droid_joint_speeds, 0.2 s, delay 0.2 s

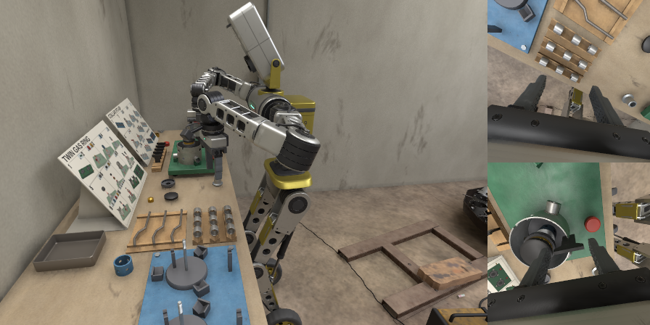R joints 112 53 -105 131 -79 84 -14, 326 -175 164, 1 0 -100, -100 1 -1, 62. L joints 92 84 -72 133 -76 104 -112, 289 310 205, 0 0 -100, 28 -96 0, 71. Torso joints 429. Base. Camera 321 1098 571, -14 -91 -40, -99 15 1

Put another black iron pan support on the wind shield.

[0.02, 0.00, 0.02, 0.00, 0.03, 0.02, 0.00, 0.44, 0.00, 0.00, 0.00, 0.00, 0.00, 0.00, 0.00, 0.36, 0.000, 0.000, 0.000, 0.00]
